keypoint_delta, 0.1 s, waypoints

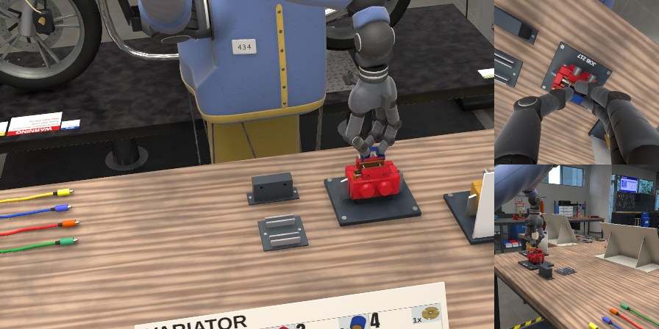R 223 886 1256, 2 100 2, 84 -3 54, 6, tips 0 -17 176, 15 5 176, -15 19 178. Camera 1034, -3 59 81, 100 6 0

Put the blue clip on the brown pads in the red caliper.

R501502499505500503494500496t500505498i500500500m500491497
